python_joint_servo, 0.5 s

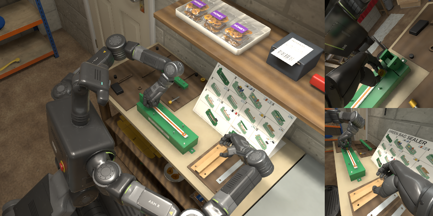R joints 107 65 -83 77 139 -78 -30, 521 -303 950, -28 44 -86, 64 75 17, 35, tips 15 22 124, 21 72 125, 4 72 125, -12 73 122, -28 74 109. L joints 113 23 -93 90 131 -108 -117, 421 89 887, 3 -2 -100, 99 -14 3, 11, tips 4 -35 122, 24 -65 125, 6 -58 123, -10 -43 56, -22 -42 51. Torso joints 152. Base. Camera -15 -746 2000, 32 55 -77, 86 -51 0
right.servo_j([1.871, 1.141, -1.451, 1.352, 2.428, -1.368, -0.520])
right.gripper.move(0.035)
right.move_thumb(0.015, 0.022, 0.124)
right.move_index(0.021, 0.072, 0.125)
right.move_middle(0.004, 0.072, 0.125)
right.move_ring(-0.012, 0.073, 0.122)
right.move_little(-0.028, 0.074, 0.109)
left.servo_j([1.972, 0.410, -1.620, 1.563, 2.294, -1.891, -2.037])
left.gripper.move(0.011)
left.move_thumb(0.004, -0.035, 0.122)
left.move_index(0.024, -0.065, 0.125)
left.move_middle(0.006, -0.058, 0.123)
left.move_ring(-0.010, -0.043, 0.056)
left.move_little(-0.022, -0.042, 0.051)
torso.move(0.152)
base.move(0.000, 0.000, 0.000)

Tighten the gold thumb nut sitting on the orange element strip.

right.servo_j([1.871, 1.141, -1.451, 1.348, 2.430, -1.371, -0.523])
left.servo_j([1.981, 0.396, -1.635, 1.560, 2.285, -1.913, -2.062])
left.gripper.move(0.030)
left.move_thumb(0.016, -0.023, 0.123)
left.move_index(0.024, -0.070, 0.125)
left.move_middle(0.007, -0.071, 0.124)
left.move_ring(-0.010, -0.042, 0.060)
left.move_little(-0.021, -0.039, 0.054)
